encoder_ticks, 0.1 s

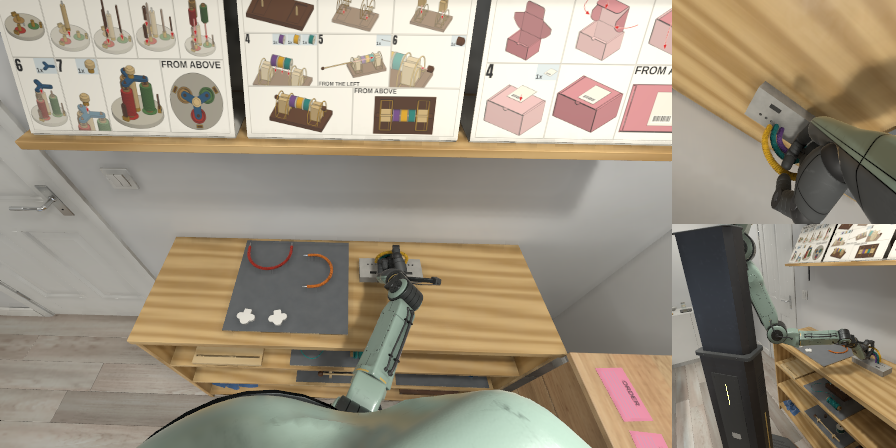R joints 67 12 75 37 -43 140, 430 -577 124, 76 -65 2, 8 6 -99, 0, tips 22 42 128, 25 68 130, 8 53 78, -13 50 70. Torso joints 797. Base. Head -40 49. Camera 90 -49 954, 50 -41 -76, -64 -77 0
2808,2179,2906,2467,1561,3636,0,22,42,128,25,68,130,8,53,78,-13,50,70,797,0,0,2048,1598,2609

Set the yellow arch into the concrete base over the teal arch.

2807,2182,2898,2469,1565,3633,0,23,45,127,25,65,129,8,53,78,-13,50,70,797,0,0,2048,1599,2609
